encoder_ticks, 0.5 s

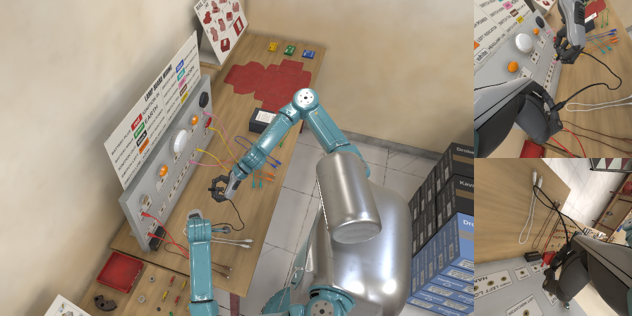R joints 115 51 -122 122 52 -28 -49, 520 -138 247, 90 5 -43, -29 81 -51, 2, tips 18 34 107, 19 55 110, 7 46 62. L joints 70 25 -57 102 61 -78 15, 499 29 237, 0 0 -100, -63 77 0, 0, tips 18 -36 105, 20 -56 107, 7 -45 63. Torso joints 354. Base. Camera 191 534 1329, 20 -61 -77, -95 -32 0
3354,2624,663,3441,2643,1725,1491,2,18,34,107,19,55,110,7,46,62,2845,2327,1394,3206,2738,1157,2215,0,18,-36,105,20,-56,107,7,-45,63,354,0,0,2048

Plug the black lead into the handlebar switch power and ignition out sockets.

3355,2625,662,3441,2644,1726,1490,0,19,49,99,22,38,99,7,46,62,2845,2326,1393,3206,2737,1157,2216,1,21,-48,99,21,-43,98,7,-45,63,354,-1,1,2048
